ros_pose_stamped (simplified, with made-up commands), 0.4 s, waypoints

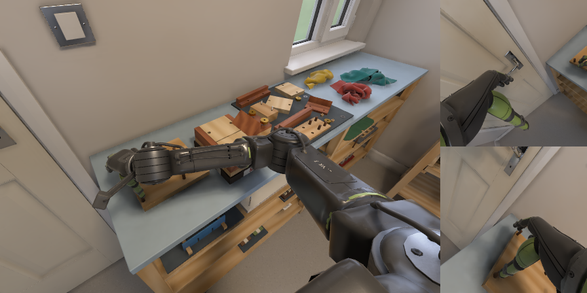R 513 44 63, 25 12 -96, 86 42 28, 96, tips 13 -13 122, 24 106 124, 7 106 125, -10 40 66, -21 39 59. L 479 328 318, 0 0 -100, -100 0 0, 96, tips 15 12 123, 21 -106 124, 4 -106 125, -13 -107 122, -28 -104 102. Base. Camera 94 -36 513, 65 -33 -68, -45 -89 0
right_pose: {position: {x: 0.5133, y: 0.0440, z: 0.0635}, orientation: {x: 0.524, y: 0.840, z: 0.117, w: 0.077}}
right_gripper: {position: 0.0960}
right_thumb: {thumb_x: 0.0131, thumb_y: -0.0134, thumb_z: 0.1224}
right_index: {index_x: 0.0241, index_y: 0.1062, index_z: 0.1240}
right_middle: {middle_x: 0.0066, middle_y: 0.1064, middle_z: 0.1254}
right_ring: {ring_x: -0.0096, ring_y: 0.0400, ring_z: 0.0659}
right_little: {little_x: -0.0211, little_y: 0.0393, little_z: 0.0593}
left_pose: {position: {x: 0.4788, y: 0.3284, z: 0.3179}, orientation: {x: -0.707, y: 0.707, z: 0.000, w: 0.000}}
left_gripper: {position: 0.0960}
left_thumb: {thumb_x: 0.0151, thumb_y: 0.0120, thumb_z: 0.1231}
left_index: {index_x: 0.0211, index_y: -0.1057, index_z: 0.1242}
left_middle: {middle_x: 0.0040, middle_y: -0.1062, middle_z: 0.1253}
left_ring: {ring_x: -0.0125, ring_y: -0.1069, ring_z: 0.1215}
left_little: {little_x: -0.0281, little_y: -0.1044, little_z: 0.1022}
base: {forward: 0.0000, left: 0.0000, turn_left: 0.000}

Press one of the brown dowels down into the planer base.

right_pose: {position: {x: 0.5136, y: 0.0438, z: 0.0501}, orientation: {x: 0.524, y: 0.839, z: 0.123, w: 0.082}}
right_thumb: {thumb_x: 0.0181, thumb_y: -0.0105, thumb_z: 0.1234}
right_middle: {middle_x: 0.0066, middle_y: 0.1066, middle_z: 0.1253}
right_ring: {ring_x: -0.0097, ring_y: 0.0400, ring_z: 0.0658}
right_little: {little_x: -0.0209, little_y: 0.0392, little_z: 0.0593}
left_pose: {position: {x: 0.4795, y: 0.3284, z: 0.3177}, orientation: {x: -0.707, y: 0.707, z: 0.000, w: 0.001}}
base: {forward: -0.0001, left: 0.0002, turn_left: 0.000}
